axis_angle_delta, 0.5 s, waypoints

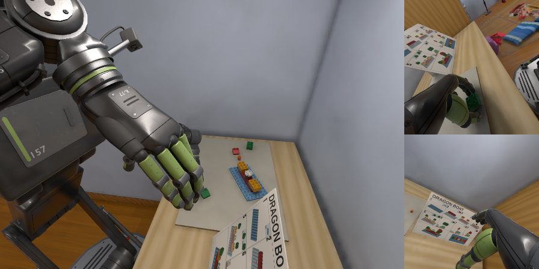R 463 -58 438, 0 0 -100, 100 0 0, 96, tips 15 -12 123, 21 106 124, 4 106 125, -13 107 122, -28 104 102. L 333 245 25, -1 -1 -100, -47 88 -1, 44, tips 15 -18 124, 24 -76 125, 6 -76 125, -10 -40 66, -22 -39 60. Base. Camera 611 -230 648, -35 77 -54, 91 41 -1

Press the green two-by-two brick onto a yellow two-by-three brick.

right position: 0.0 0.0 0.0; rotation: 0.98 -0.18 -0.01 0.1
left position: 0.0 0.0 0.0; gripper: 2.6; thumb: 0.0 -0.9 0.0; index: 0.0 1.0 0.0; middle: 0.0 1.0 0.0; ring: 0.0 0.0 0.0; little: 0.0 0.0 0.0
base: 0.0 0.0 0.0
